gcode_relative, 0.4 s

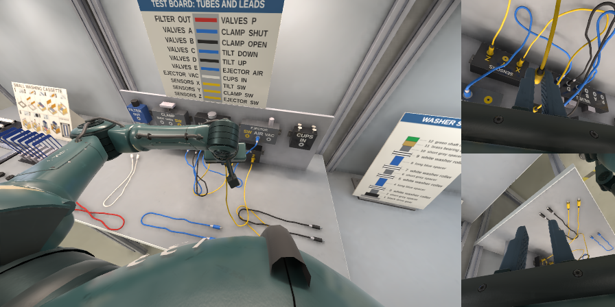R 261 -437 281, 19 34 -92, -88 47 -1, 28. L 440 126 205, 46 13 -88, -28 96 0, 11. Base. Head 15 45. Camera 108 21 591, 68 18 -71, 26 -97 0

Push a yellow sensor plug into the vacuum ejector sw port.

T2 G91 G1 X86.8 Y-41.3 Z-5.1 A1.5 B-5.5 C-14.0 S0.4
